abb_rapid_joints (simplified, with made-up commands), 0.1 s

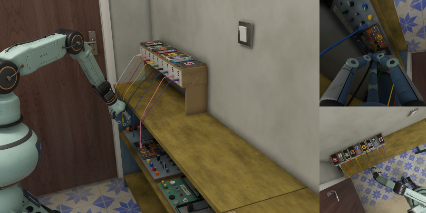R joints -37 72 71 -73 24 -14, 553 350 666, 48 -5 -88, -36 90 -25, 0, tips 0 -6 149, 5 3 148, -9 6 149. Torso joints 277. Base. Camera 1 -1342 1460, 37 85 -37, 91 -42 -5
MoveAbsJ [-36.7,71.7,71.4,-72.5,24.4,-13.6], v10, fine, tool0;
g_MoveTo 0.0;
Set_thumb [0.0,-6.4,148.7];
Set_index [5.5,3.1,147.9];
Set_middle [-8.5,6.4,148.6];
Set_torso [276.8];
Set_base [0.0,0.0,0.0];

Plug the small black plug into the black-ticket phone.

MoveAbsJ [-36.6,70.4,73.0,-72.7,23.6,-12.2], v80, fine, tool0;
Set_thumb [0.0,3.7,143.6];
Set_index [-4.3,-1.9,142.7];
Set_middle [2.4,-1.5,142.5];
Set_base [-0.1,0.0,0.0];
